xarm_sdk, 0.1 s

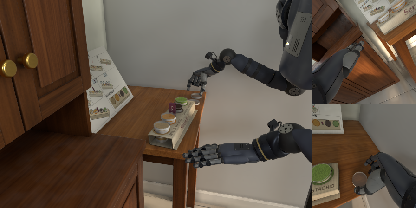R 407 -366 868, 28 28 -92, 71 -71 0, 49, tips 15 3 124, 15 90 125, 7 44 74, -10 40 66, -21 39 60. L 319 199 828, 31 -3 -95, -95 11 -31, 31, tips 55 -104 74, 27 -144 97, 4 -155 100, -18 -145 97, -40 -123 85. Base. Camera 394 803 1302, 16 -90 -40, -99 -17 -1
right.set_servo_cartesian([407.0, -366.4, 867.7, -180.0, -23.4, 45.0])
right.set_gripper_position(434)
right.move_thumb(14.9, 2.9, 124.5)
right.move_index(14.8, 90.2, 125.4)
right.move_middle(6.5, 43.5, 74.4)
right.move_ring(-9.9, 40.4, 66.0)
right.move_little(-21.5, 38.7, 59.7)
left.set_servo_cartesian([319.4, 199.3, 827.6, -162.0, 0.1, -96.3])
left.set_gripper_position(275)
left.move_thumb(55.5, -103.6, 74.5)
left.move_index(26.6, -143.9, 96.5)
left.move_middle(4.0, -155.4, 99.9)
left.move_ring(-17.7, -145.4, 97.4)
left.move_little(-40.2, -122.8, 85.0)
base.move(0.0, 0.0, 0.0)

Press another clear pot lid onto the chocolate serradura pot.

right.set_servo_cartesian([406.1, -368.4, 854.5, -180.1, -22.9, 45.1])
right.set_gripper_position(429)
right.move_thumb(15.0, 2.4, 124.4)
right.move_middle(6.5, 43.6, 74.5)
right.move_ring(-10.0, 40.2, 65.5)
right.move_little(-21.3, 38.7, 59.7)
left.set_servo_cartesian([319.7, 199.4, 827.8, -162.0, 0.1, -96.3])
left.set_gripper_position(278)
left.move_index(26.7, -143.8, 96.6)
left.move_middle(4.2, -155.8, 99.6)
left.move_ring(-18.3, -145.5, 97.3)
left.move_little(-40.3, -122.1, 85.8)
base.move(-0.1, 0.0, 0.0)
